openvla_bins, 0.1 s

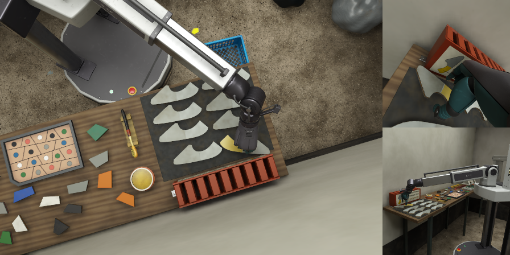R 204 48 1291, 1 10 99, -4 99 -10, 41, tips 15 7 122, 15 88 122, 6 36 86, -8 32 78, -18 32 70. Base. Camera 2144, 0 -9 -100

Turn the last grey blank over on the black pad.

131 130 130 127 127 129 111 128 128 128 128 128 128 128 128 128 128 128 128 128 128 128 128 128 128
